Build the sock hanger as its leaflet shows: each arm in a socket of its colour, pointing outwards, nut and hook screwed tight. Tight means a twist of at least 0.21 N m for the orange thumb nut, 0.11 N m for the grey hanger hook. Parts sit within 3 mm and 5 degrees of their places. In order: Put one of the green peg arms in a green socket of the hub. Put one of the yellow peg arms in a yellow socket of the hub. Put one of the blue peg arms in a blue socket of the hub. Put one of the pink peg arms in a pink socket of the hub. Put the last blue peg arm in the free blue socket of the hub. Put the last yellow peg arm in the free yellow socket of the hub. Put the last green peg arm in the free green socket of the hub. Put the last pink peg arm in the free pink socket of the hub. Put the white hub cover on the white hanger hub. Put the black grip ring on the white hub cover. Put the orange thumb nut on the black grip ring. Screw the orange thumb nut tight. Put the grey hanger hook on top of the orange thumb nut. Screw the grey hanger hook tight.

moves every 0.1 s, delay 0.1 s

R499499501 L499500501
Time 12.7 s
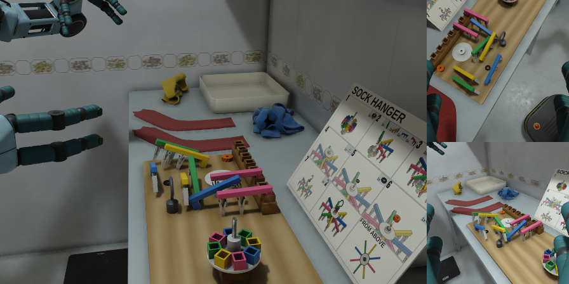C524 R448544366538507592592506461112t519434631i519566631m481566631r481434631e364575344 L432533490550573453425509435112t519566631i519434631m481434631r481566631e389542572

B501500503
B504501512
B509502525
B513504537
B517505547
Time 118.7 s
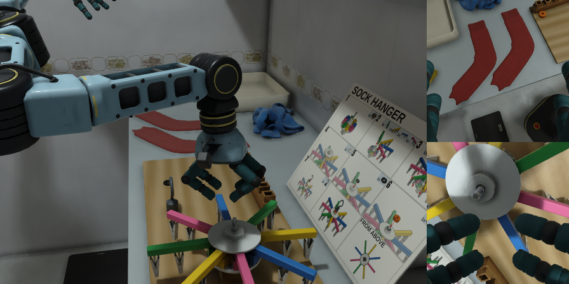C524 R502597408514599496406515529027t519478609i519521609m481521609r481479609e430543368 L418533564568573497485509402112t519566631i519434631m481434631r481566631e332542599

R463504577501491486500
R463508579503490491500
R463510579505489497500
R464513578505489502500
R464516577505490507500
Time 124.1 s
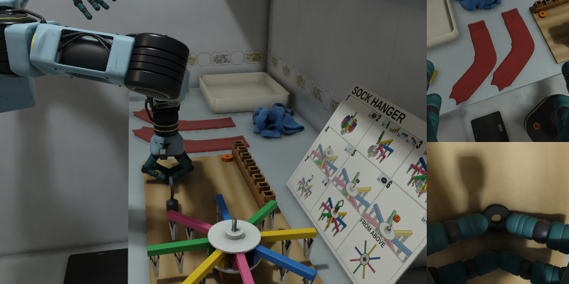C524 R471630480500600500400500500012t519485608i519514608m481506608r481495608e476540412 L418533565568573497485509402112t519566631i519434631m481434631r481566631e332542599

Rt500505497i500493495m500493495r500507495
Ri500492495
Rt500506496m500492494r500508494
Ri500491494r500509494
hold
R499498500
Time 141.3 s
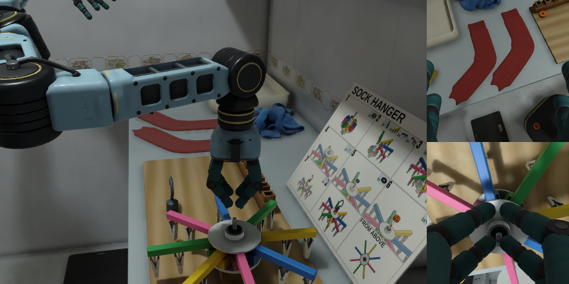C524 R508595400500600502600500499003t519490631i519510631m481509631r481490631e437542370 L418533564568573497485509402112t519566631i519434631m481434631r481566631e332542599

R500500472499489500500
R500501478499492500500
R500500485499494500500
R499500490
R499500495500498499500
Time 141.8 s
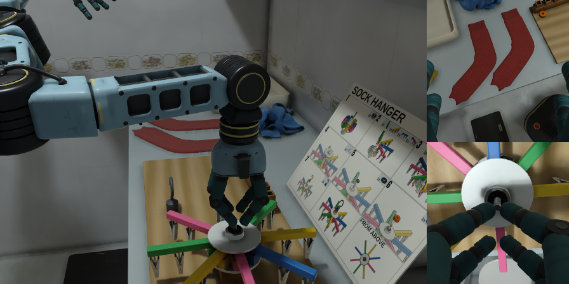C524 R509596390500600501599500512003t519490631i519510631m481509631r481490631e435543370 L418533564568573497485509402112t519566631i519434631m481434631r481566631e332542599

hold
hold
R499499500500500500500
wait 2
R498498508499503498500t500495500i500506500m500506500r500495500
R497497519499506495500t500483500i500517500m500518500r500483500
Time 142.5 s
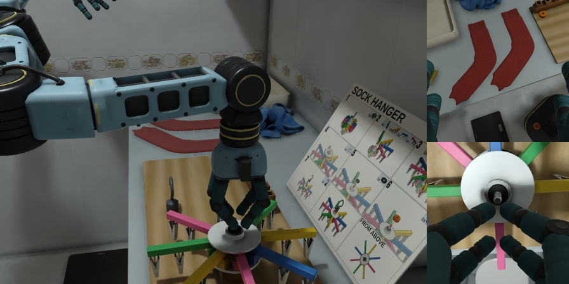C524 R509596389500600501599500513003t519490631i519510631m481509631r481490631e434543369 L418533564568573497485509402112t519566631i519434631m481434631r481566631e332542599

R496497536499512491500t500483500i500517500r500483500
R496496552499518488500e499503500
R495497566501522485500e504503502
R495498575503525484500e511499504
R494499579507525484500e517497507
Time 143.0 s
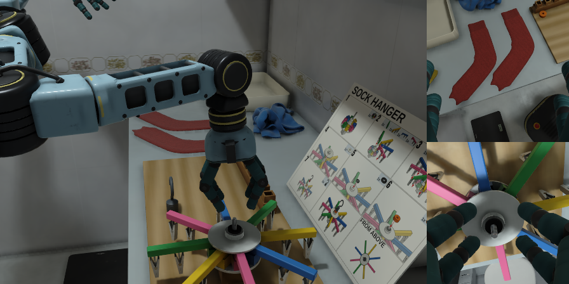C524 R508595406514599497599486493038t519473631i519527631m481527631r481473631e435544370 L418533564568573497485509402112t519566631i519434631m481434631r481566631e332542599

R494500581509526486500e527492511
R494501581512525489500
R494502581514525492500
R494503581516525496500
R494504580516525500500
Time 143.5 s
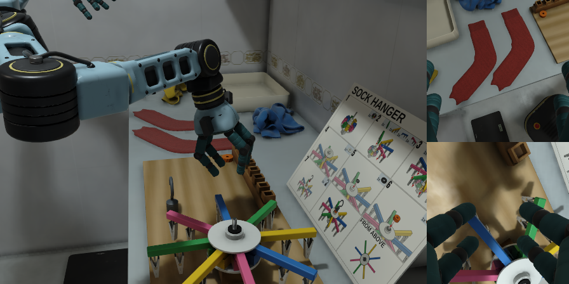C524 R507595439530595501586473456038t519473631i519527631m481527631r481472631e449539377 L418533564568573497485509402112t519566631i519434631m481434631r481566631e332542599

R495504580516525503500
R495505580515525506500e549478552
R496506581513525509500
R496507581511525511500
R497509580509525512500
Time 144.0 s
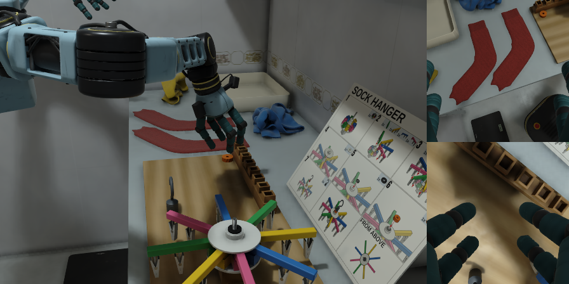C524 R506598471526596509566489426038t519473631i519527631m481527631r481472631e469531397 L418533564568573497485509402112t519566631i519434631m481434631r481566631e332542599

R497512579507525512500
R496516574505523511500
R496518566503521509500e516503569
R496517550502516507500
R497514534501511504500
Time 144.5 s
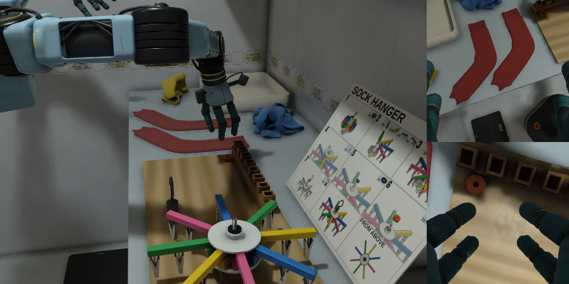C524 R505604500513599509539503408038t519473631i519527631m481527631r481472631e479530425 L418533565568573497485509402112t519566631i519434631m481434631r481566631e332542599

R498509518501506502500
hold
R500502502
hold
R500500500
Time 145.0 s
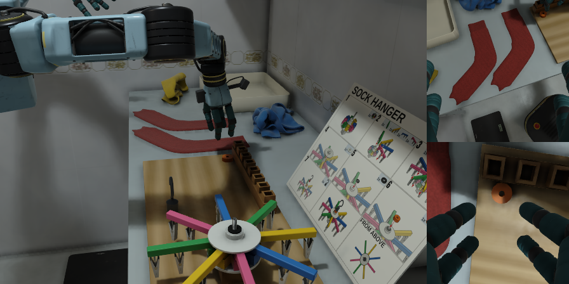C524 R504607507511599509532505405038t519473631i519527631m481527631r481472631e479531431 L418533565568573497485509402112t519566631i519434631m481434631r481566631e332542599

hold
R499504500499502501500
R500513500497505504500
R500525500495509507500
R501536500494511510500
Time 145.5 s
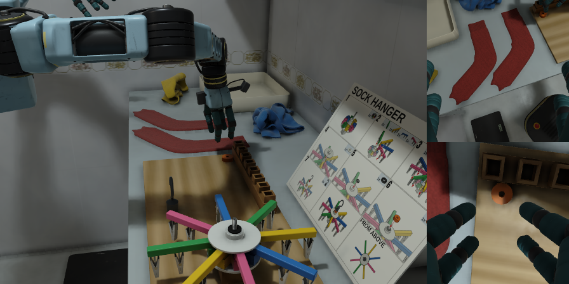C524 R505611507508600506527503404038t519473631i519527631m481527631r481472631e479533434 L418533565568573497485509402112t519566631i519434631m481434631r481566631e332542599

R500542500494510509500
R500542500496507506500
R499534499
R499525498
R499515498
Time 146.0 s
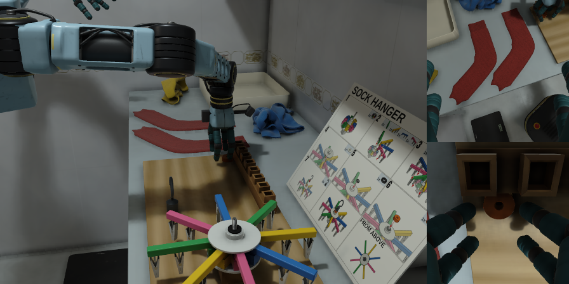C524 R505626507499600500518500402038t519473631i519527631m481527631r481472631e479541441 L418533565568573497485509402112t519566631i519434631m481434631r481566631e332542599

hold
hold
hold
hold
R500500499t500506500i500494500m500494500r500505500
R500499499
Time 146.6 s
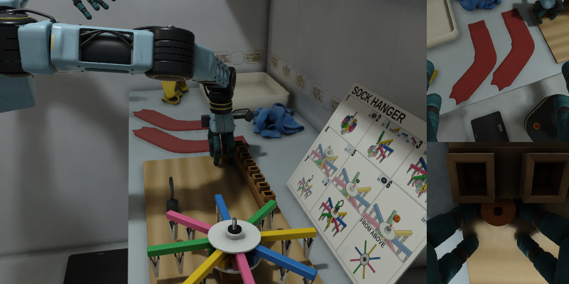C524 R505627507500600500518500402038t519473631i519527631m481527631r481472631e478542441 L418533565568573497485509402112t519566631i519434631m481434631r481566631e332542599

hold
R499499499t500506500i500494500m500494500r500505500
Rt500501500i500499500m500494500r500505500
hold
Rm500494500r500505500
